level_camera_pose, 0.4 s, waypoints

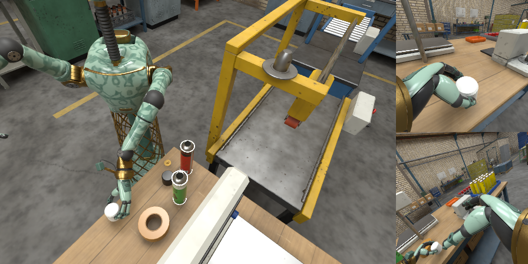R -538 486 295, 92 33 -22, -22 -4 -98, 81, tips 13 -10 103, 18 89 104, 3 90 105. L -240 721 211, -50 71 -50, -70 0 71, 44, tips 13 -9 104, 18 -65 105, 4 -67 105. Camera 793, 6 78 62, 100 -7 0
R365622324592533478478496402081t500500500i500500500m500500500 L440680303450571450430500571044t500500500i500500500m500500500

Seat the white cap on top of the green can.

R366621324592533478478496402081 L454662308457571444421500561029t501485499i500510498m500505499
